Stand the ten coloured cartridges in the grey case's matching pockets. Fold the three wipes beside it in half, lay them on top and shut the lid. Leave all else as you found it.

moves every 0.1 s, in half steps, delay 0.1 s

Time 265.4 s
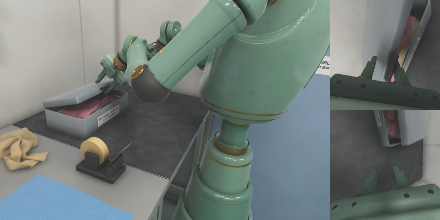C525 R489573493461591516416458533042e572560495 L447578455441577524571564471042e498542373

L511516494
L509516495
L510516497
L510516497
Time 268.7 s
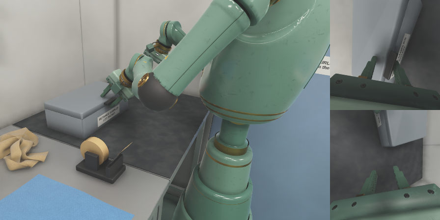C525 R489573493461591516416458533042e572560495 L452592453439575525570566472042e502545370

hold
hold
L510494497498500497500
L518486494
L525478490
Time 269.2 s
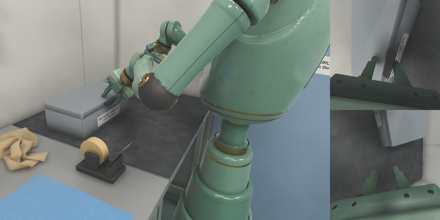C525 R489573493461591516416458533042e572560495 L453591453440577524571564471042e502546370

L530474486500500500504
L532470480500500497500
L531468475499500496506
L526468469498500494500
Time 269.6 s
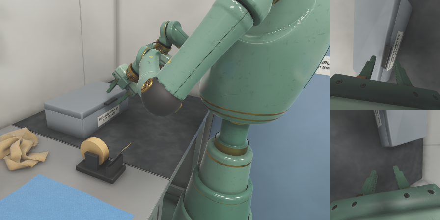C525 R489573493461591516416458533042e572560495 L459586450441577524571564471046e504547366

L523468464498500494506
L520468461497498492500
L520470461495498491505
L520470461495500491500
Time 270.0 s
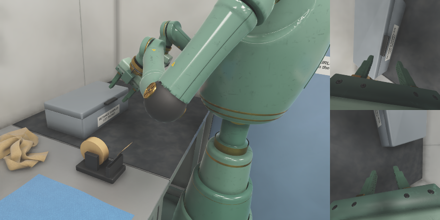C525 R489573493461591516416458533042e572560495 L464579442445580523574560470058e506547360

L521470463497500492504
L518472465497500492500
L515476470497498492503
L511482476
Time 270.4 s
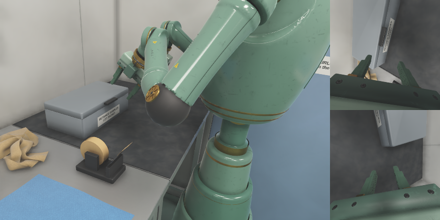C525 R489573493461591516416458533042e572560495 L469571433450584520578554469070e508546355

L508486484498500497500
L504492492
hold
hold
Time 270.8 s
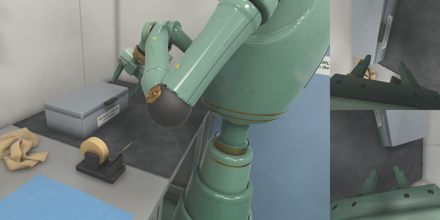C525 R489573493461591516416458533042e572560495 L471569431452585519579552468070e508546353

hold
hold
hold
hold
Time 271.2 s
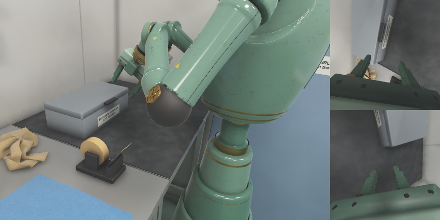C525 R489573493461591516416458533042e572560495 L471569431452586519579552468070e508546353

hold
hold
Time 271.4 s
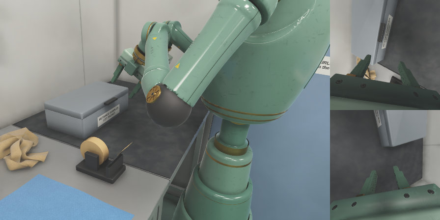C525 R489573493461591516416458533042e572560495 L471569431452586519579552468070e508546353

hold
hold
hold
hold
L502498499
done
